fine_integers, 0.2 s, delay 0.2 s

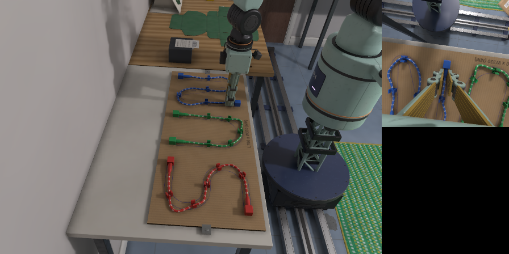R 531 174 27, 0 0 -100, 0 100 0, 11. Camera 678 1101 757, 0 -72 -70, -100 -4 4
53069,17363,2665,37,31389,-35,1111

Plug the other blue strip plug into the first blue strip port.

52677,17377,2656,41,31381,-31,0
